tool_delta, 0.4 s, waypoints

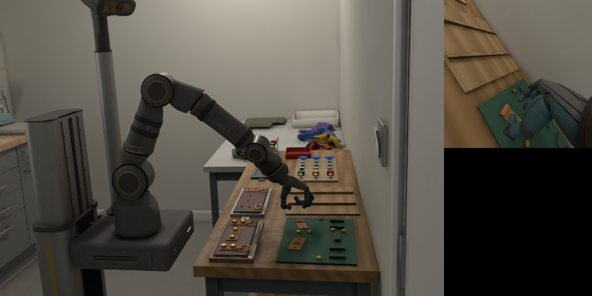R 186 499 1378, 0 100 0, 100 0 4, 18, tips 14 18 91, 14 60 92, 5 37 62. Base. Camera 546, -1 22 98, 100 6 0

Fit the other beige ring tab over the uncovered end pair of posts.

R478507526500500497501t500500500i500500500m500500500 B500500500
